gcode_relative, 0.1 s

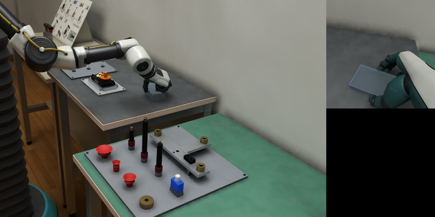R 554 -469 16, 16 45 -88, 94 -34 0, 51, tips 16 15 124, 24 80 125, 6 80 125, -10 40 65, -21 39 58. Base. Camera -303 -1439 567, 61 65 -44, 74 -67 5

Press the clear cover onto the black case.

G91 G1 X0.0 Y0.0 Z0.0 A0.0 B0.0 C0.0 S34.7
M100 (thumb) -0.3 1.7 -1.2
M100 (index) -0.1 -2.5 -0.7
M100 (middle) 0.1 -2.2 -0.4
M100 (ring) 0.0 0.0 -1.6
M100 (little) 0.9 0.5 -1.9
